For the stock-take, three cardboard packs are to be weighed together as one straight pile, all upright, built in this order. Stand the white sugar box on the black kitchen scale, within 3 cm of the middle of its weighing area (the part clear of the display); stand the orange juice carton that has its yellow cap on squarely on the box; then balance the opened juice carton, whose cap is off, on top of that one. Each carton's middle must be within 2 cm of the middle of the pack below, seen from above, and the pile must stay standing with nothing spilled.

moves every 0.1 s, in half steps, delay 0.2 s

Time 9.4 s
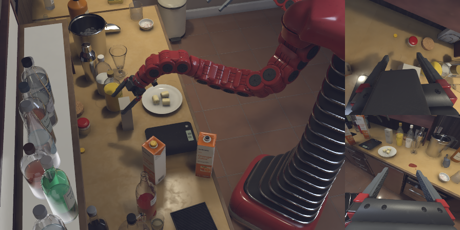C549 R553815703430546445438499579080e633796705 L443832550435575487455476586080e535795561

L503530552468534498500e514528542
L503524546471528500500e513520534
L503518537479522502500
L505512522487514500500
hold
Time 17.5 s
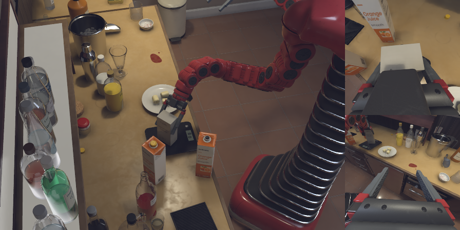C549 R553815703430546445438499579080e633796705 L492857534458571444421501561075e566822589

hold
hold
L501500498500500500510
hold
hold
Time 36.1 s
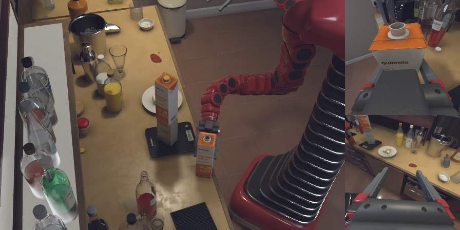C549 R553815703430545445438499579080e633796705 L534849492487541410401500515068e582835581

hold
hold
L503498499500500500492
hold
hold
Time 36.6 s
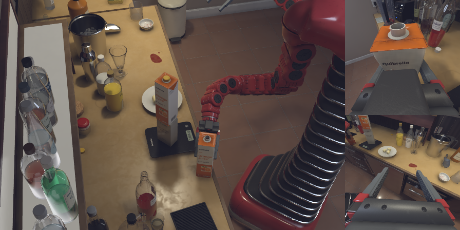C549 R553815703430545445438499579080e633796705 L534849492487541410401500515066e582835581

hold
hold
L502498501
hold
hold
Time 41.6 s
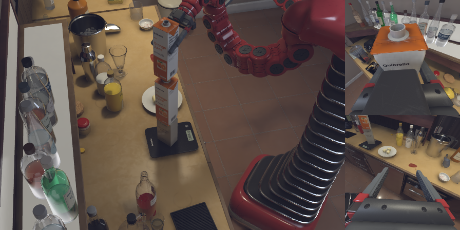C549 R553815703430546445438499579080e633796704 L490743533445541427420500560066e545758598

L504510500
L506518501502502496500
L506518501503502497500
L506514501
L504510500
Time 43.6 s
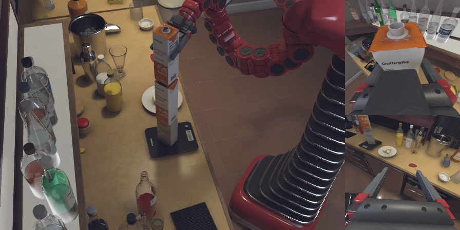C549 R553815703430545445438499579080e633796705 L491749533445543428420500561080e546762599

L528498530
L538498546e538498546
L547498557e550496554
L551498561e553496557
L551498561
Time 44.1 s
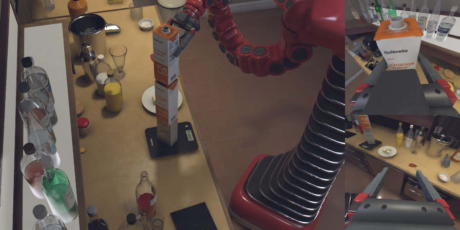C549 R553815703430545445438499579080e633796705 L496749541445543428421500561080e553761606

L552498564
L551498563
L551498561
L546498554
L537498543
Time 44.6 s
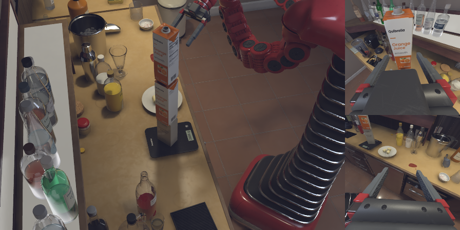C549 R553815703430545445438499579080e633796705 L508749556445542428421500561080e565761619

L525498527
hold
L504500500
hold
hold
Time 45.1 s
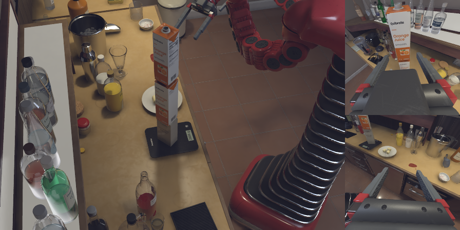C549 R553815703430545445438499579080e633796705 L512749561445543428421500561080e570762624

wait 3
L500498496
hold
L501498494
hold
hold
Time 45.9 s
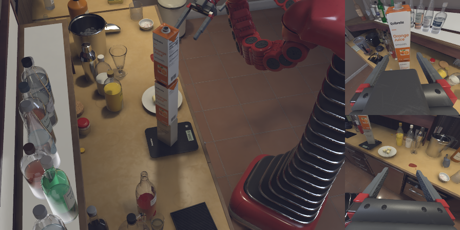C549 R553815703430545445438499579080e633796705 L512749561445543428420500561080e570762623

hold
hold
hold
hold
hold
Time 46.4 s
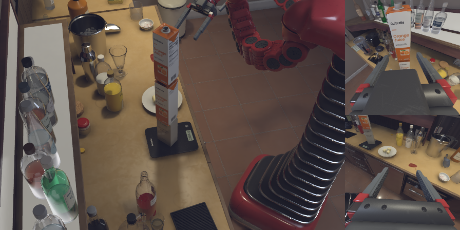C549 R553815703430545445438499579080e633796705 L512749561445543428420500561080e570762623

hold
hold
hold
hold
hold
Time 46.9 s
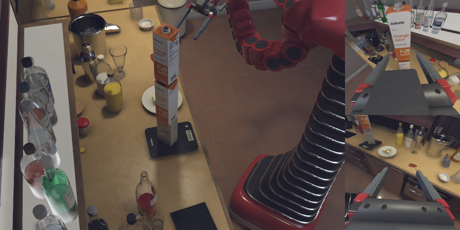C549 R553815703430545445438499579080e633796705 L512749561445543428420500561080e570762623

done
